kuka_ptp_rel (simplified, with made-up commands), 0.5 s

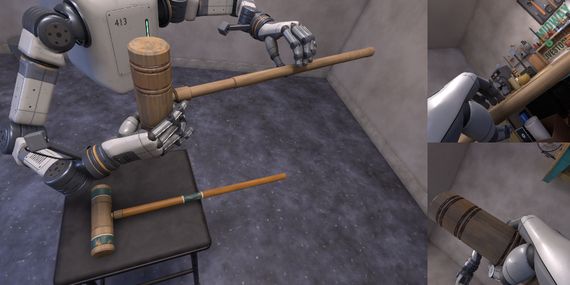R joints 6 37 4 106 143 -56 11, 393 -137 967, -28 91 32, 95 21 23, 35, tips 15 27 123, 21 94 127, 4 59 125, -12 74 122, -28 103 103. L joints 78 77 -71 131 10 -32 77, 509 157 1001, 78 -27 -56, -51 25 -82, 40, tips 15 -19 125, 21 -74 126, 4 -75 125, -13 -75 122, -28 -77 109. Torso joints 402. Camera 671 -355 1245, -38 56 -73, 75 66 12

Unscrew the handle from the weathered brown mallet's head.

R: PTP_REL {A1 -0.03, A2 -0.03, A3 -0.02, A4 -0.02, A5 -0.02, A6 -0.02, A7 -0.05}
R: GRIP(19.1)
L: PTP_REL {A1 -24.66, A2 -2.71, A3 8.86, A4 -2.97, A5 -61.25, A6 -5.02, A7 42.88}
